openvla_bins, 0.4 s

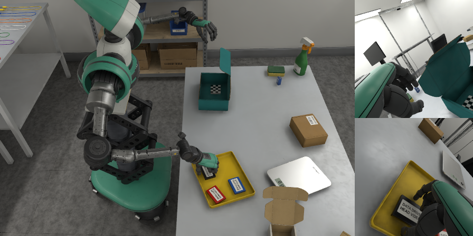R 134 230 1402, 5 72 69, 96 -23 17, 41, tips 15 8 125, 15 85 125, 6 43 74, -10 40 66, -22 39 60. L 178 -440 1789, 44 88 21, -64 14 75, 28, tips 15 -25 125, 21 -68 125, 4 -68 126, -13 -69 121, -27 -71 109. Base. Camera 1917, -6 -72 -70

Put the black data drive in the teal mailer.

128 128 128 128 128 128 41 128 137 128 128 117 128 128 128 128 128 128 128 128 128 128 128 128 128 128 128 128 75 128 128 128 128 128 128 128 128 128 128 128 128 128 128 128 128 128 128
